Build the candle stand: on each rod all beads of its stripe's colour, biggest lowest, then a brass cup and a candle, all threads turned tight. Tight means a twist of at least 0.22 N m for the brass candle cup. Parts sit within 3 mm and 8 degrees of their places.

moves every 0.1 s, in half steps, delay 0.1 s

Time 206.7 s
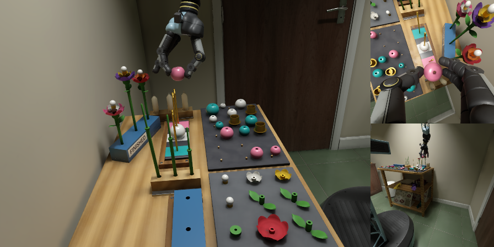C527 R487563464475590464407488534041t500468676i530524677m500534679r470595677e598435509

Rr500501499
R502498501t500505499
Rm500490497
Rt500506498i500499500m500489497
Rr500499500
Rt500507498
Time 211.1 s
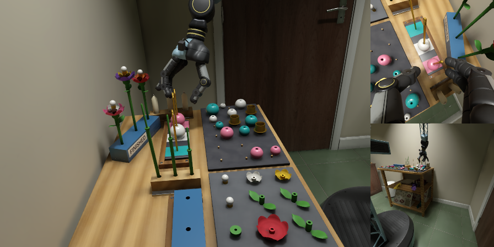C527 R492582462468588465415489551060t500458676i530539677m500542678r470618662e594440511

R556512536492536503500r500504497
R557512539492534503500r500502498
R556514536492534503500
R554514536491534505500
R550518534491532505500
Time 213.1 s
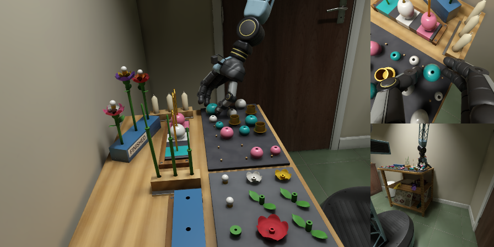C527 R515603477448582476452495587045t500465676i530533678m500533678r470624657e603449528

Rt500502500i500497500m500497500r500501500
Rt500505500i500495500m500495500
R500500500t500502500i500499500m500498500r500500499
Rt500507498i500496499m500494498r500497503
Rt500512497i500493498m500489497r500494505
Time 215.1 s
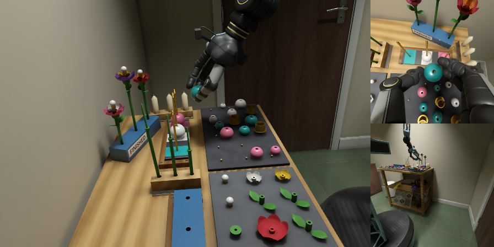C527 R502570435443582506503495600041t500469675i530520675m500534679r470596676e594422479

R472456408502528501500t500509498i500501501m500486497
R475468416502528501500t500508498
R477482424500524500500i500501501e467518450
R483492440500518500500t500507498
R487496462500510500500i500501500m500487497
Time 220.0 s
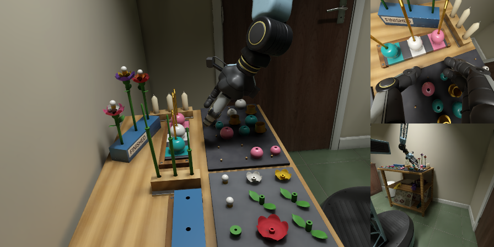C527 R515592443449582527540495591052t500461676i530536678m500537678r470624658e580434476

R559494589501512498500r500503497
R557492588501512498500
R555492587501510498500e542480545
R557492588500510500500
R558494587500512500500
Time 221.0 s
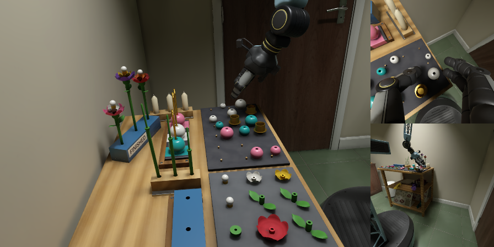C527 R540592484455582535555495583052t500461676i530537678m500537678r470622660e595429497

R503520504
R500510500
hold
R500500500
hold
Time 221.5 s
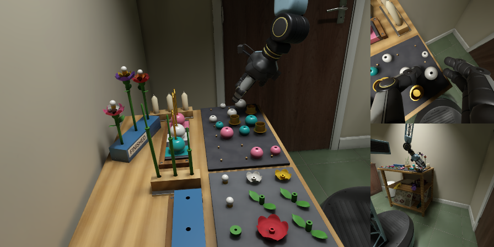C527 R541596485455582535555494583052t500461676i530537678m500537678r470622660e593432499

hold
hold
R501520498t500503500i500497500m500497500r500503497
R503538499t500507500i500493500m500493500
R501546498t500510500i500490500m500490500
R500536500t500501500i500499500m500499500
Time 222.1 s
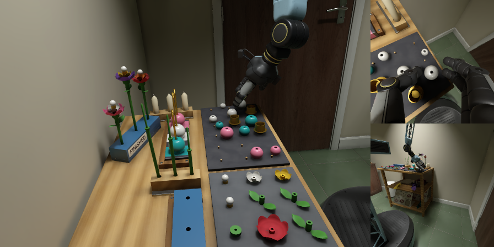C527 R541602484455582535555494583041t500466676i530531678m500531678r470621660e589438501

R501520498t500504499i500497499m500497499r500502498
R500508500t500501500i500499500m500499500r500504496
Rt500504500i500496500m500496500r500504496
Rt500499501i500496501m500500501
Rt500502500i500499500m500499500
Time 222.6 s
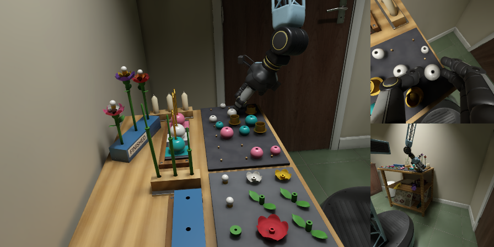C527 R541605484455582535555494583037t500468676i530527678m500530678r470620661e587441502

Rt500507498i500497499m500495499r500502498
R502496501t500512496i500494497m500490497r500498502
R500488500t500513496i500493498m500489497r500494504
R499472497t500512496i500493498m500487496r500493505e521474495
R494456495500496500500t500511497m500486496r500493505
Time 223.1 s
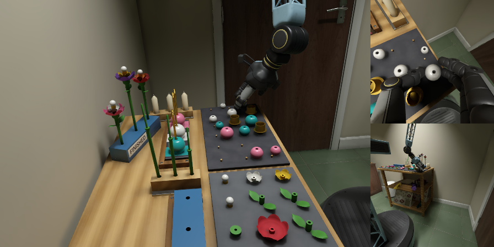C527 R541602484455582535555494583034t500472675i530520676m500530678r470614666e588439502

R484444483500492500500m500485496r500492505
R470438470500488500500r500492505
R456438454500488500500i500499500r500493504
R445440444500486500500m500484496r500493504
R440444437500484500500
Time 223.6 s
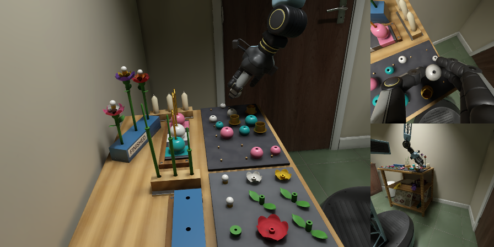C527 R532587475452582531546494588034t500473675i530517675m500530678r470603673e596424490

R439446434500484500500i500499500r500495502
R438446436500484500500
R438444436499484502500r500497501
R438444436499484502500r500496502e513476460
R438444436500484500500e511480463
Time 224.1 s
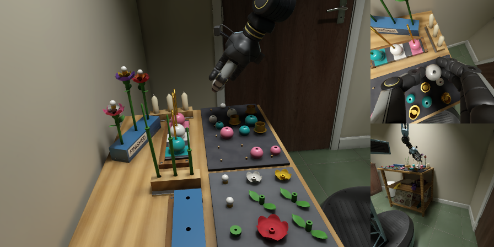C527 R516572457447582524533494594034t500473675i530516675m500531678r470597675e600416476

R437446433500484500500
R439448434499484502500
R442456438499486502500
R444466441500486500500
R450480448500488500500
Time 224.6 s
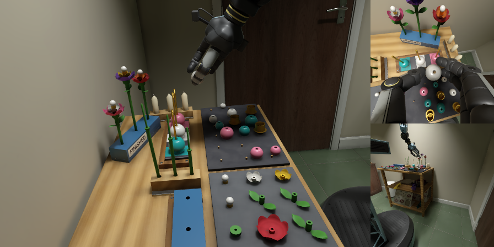C527 R501560440445582517520494598034t500473675i530516675m500531678r470594677e601414467

R458490459497490501500
R473496473497494501500
R484498483
hold
R497500496500498500500
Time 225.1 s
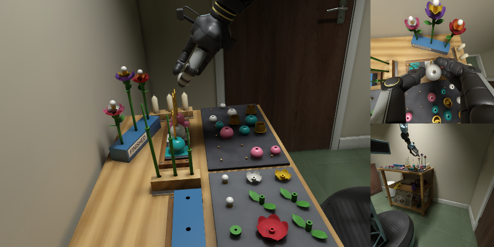C527 R494559433444582513516495599034t500473675i530516675m500531678r470594677e597416466

hold
hold
hold
Rt500510498m500483495
hold
hold
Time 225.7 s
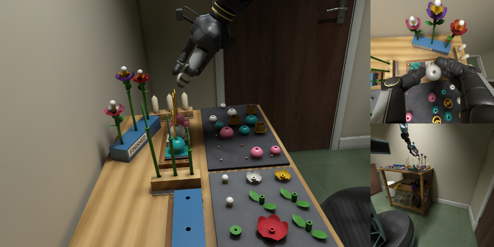C527 R494559433444582513515495599034t500473675i530516675m500531678r470594677e597416466

hold
R493502501
R485504504t500509498i500501501m500484496
R471506504t500508498m500485496
R463506506
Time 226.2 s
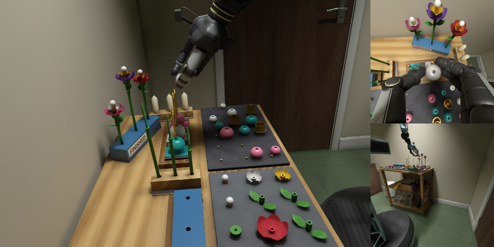C527 R492560433444582513515495599034t500473676i530517675m500530678r470594677e595418466

R464510505t500507498i500501500m500487496
R473514505m500487497
R486514502t500506498i500502500m500488497
R493514501m500487497
R498522499m500486496
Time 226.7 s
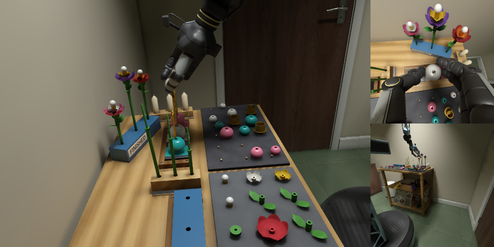C527 R485563434444582513515495599034t500472676i530518676m500530679r470594677e590422467

R500532500t500508498i500499500m500485496
R502550501t500509498e469532509
R502568501i500498500m500485496e458544513
R500582500e449556513
R501586498m500487496e448560515
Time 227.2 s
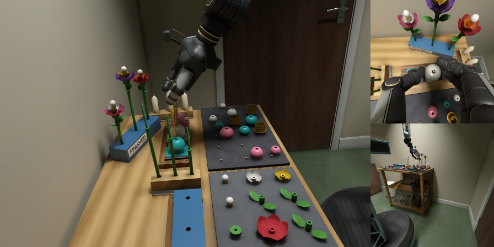C527 R485576434444582513515495599034t500472676i530518676m500530678r470594677e581431469

R503576499t500508498i500501500m500487497
R502560501t500506498i500502500m500488497
R500536500m500489497
R500518500t500505499i500502501
Rm500487497
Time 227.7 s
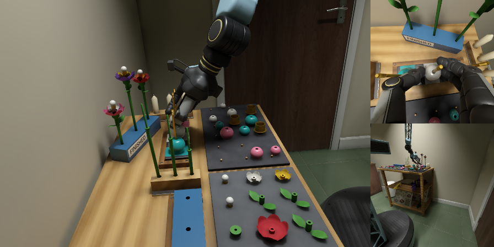C527 R484592434444582513515495599034t500472676i530519676m500530679r470594677e573441472

R502502501t500507498i500500501m500487496
Ri500499500
Rt500507498m500489497
Rt500505499i500500499m500492498
R501502498500502500500t500502500i500501500m500497500
R503502499t500499500m500500501
R506496501501498498500m500501500
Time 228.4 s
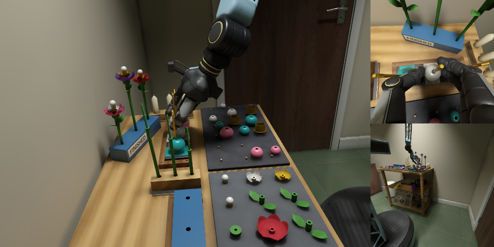C527 R485592434444582513516495599036t500471676i530519676m500531679r470594677e573441471

R515492501500494496500t500499500i500502501
R533488501500488491500t500499500i500502500m500500499
R551490501498480486500t500497499i500504500m500502499
R567496500498474481500t500493500i500510501m500506500r500511494
R577504498499470479500t500491500i500514501m500509500r500519490
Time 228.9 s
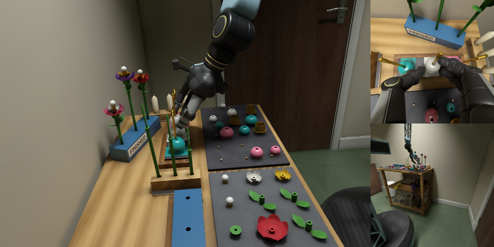C527 R493590434449586507504494600040t500469676i530523677m500533678r470595677e579434472

R584510497503470477500t500493500i500512501m500506500r500523486e528466485
R583510499503468475500m500502500r500516489
R580510497503470477500m500499500r500510491
R573512496503472479500i500502500m500498500r500509492
R559514498504478484500r500507493
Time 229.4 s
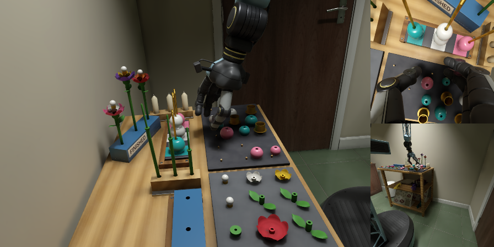C527 R514592433466594498476493597054t500461676i530536678m500539678r470617663e585427468

R541514498504484488500
R522512500502492492500r500503497
R509510500r500503497
Rr500506495
hold
